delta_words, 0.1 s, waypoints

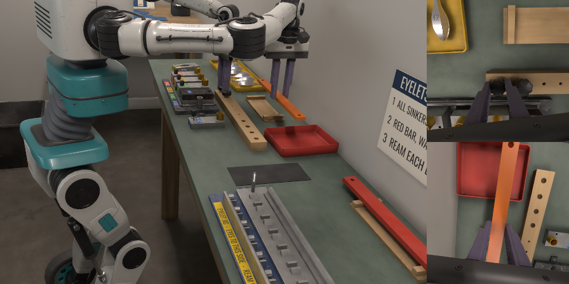R 229 450 1263, 0 100 0, -97 0 -23, 28. L 66 520 1500, 0 100 0, 36 0 -93, 29. Base. Camera 566, 3 44 90, 100 -6 0

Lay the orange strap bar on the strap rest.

R up 2 ccw 1 close 27 L left 1 open 10 B500500500
